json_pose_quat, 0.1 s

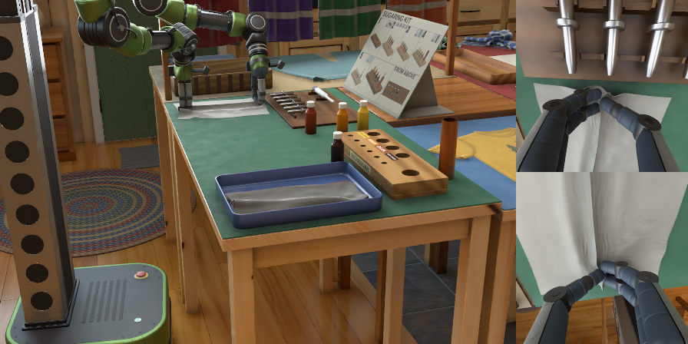R 339 200 817, -1 -3 -100, 5 -100 3, 0, tips 0 -4 142, 12 6 144, -12 8 144. L 581 212 817, 0 2 -100, 6 -100 -2, 0, tips 0 5 142, 12 -9 144, -12 -9 145. Base. Camera 325 -1885 1389, 11 93 -36, 99 -13 -3
{"right": {"position": [0.339, 0.200, 0.817], "rotation": [0.015, 1.000, 0.026, -0.003], "gripper": 0.000, "thumb": [0.000, -0.004, 0.142], "index": [0.012, 0.006, 0.144], "middle": [-0.012, 0.008, 0.144]}, "left": {"position": [0.581, 0.212, 0.817], "rotation": [0.011, -1.000, -0.029, 0.001], "gripper": 0.000, "thumb": [0.000, 0.005, 0.142], "index": [0.012, -0.009, 0.144], "middle": [-0.012, -0.009, 0.145]}, "base": [0.000, 0.000, 0.000]}

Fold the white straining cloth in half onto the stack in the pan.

{"right": {"position": [0.337, 0.199, 0.839], "rotation": [-0.005, 1.000, 0.026, -0.004], "thumb": [0.000, 0.013, 0.131], "index": [0.012, -0.009, 0.137], "middle": [-0.012, -0.009, 0.137]}, "left": {"position": [0.580, 0.211, 0.839], "rotation": [0.014, -0.999, -0.029, 0.000], "thumb": [0.000, -0.013, 0.131], "index": [0.012, 0.007, 0.137], "middle": [-0.012, 0.008, 0.137]}}
